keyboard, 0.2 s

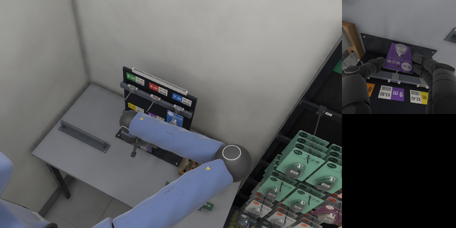R -25 1373 772, 18 90 39, -95 6 31, 71, tips 0 -48 176, 15 44 177, -15 47 177. Base. Camera 1533, 6 82 56, 100 -8 0

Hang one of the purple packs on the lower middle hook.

> f2 w3 x15
